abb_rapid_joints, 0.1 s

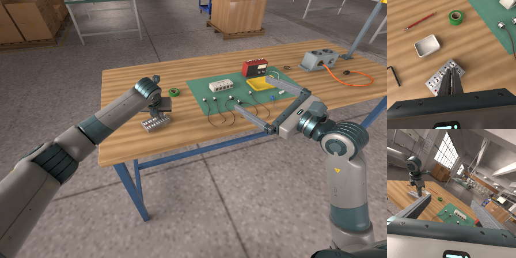R joints 2 28 24 143 -126 61 -25, 554 -325 273, 93 36 -7, 36 -85 39, 128. L joints 65 7 -66 73 38 -79 -136, 797 -30 38, 49 -11 -87, -23 -97 0, 5. Torso joints 696. Camera 133 -22 604, 68 -17 -71, -24 -97 0
T_ROB_R: MoveAbsJ [2.2,28.4,23.9,143.4,-126.0,61.4,-25.0], vmax, fine, tool0;
T_ROB_R: g_MoveTo 128.0;
T_ROB_L: MoveAbsJ [64.6,7.3,-65.7,72.7,38.5,-78.6,-135.9], vmax, fine, tool0;
T_ROB_L: g_MoveTo 4.6;
Set_torso [696.0];

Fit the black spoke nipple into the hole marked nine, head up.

T_ROB_L: MoveAbsJ [64.5,7.3,-65.7,72.5,38.4,-78.5,-136.0], vmax, fine, tool0;
T_ROB_L: g_MoveTo 19.6;
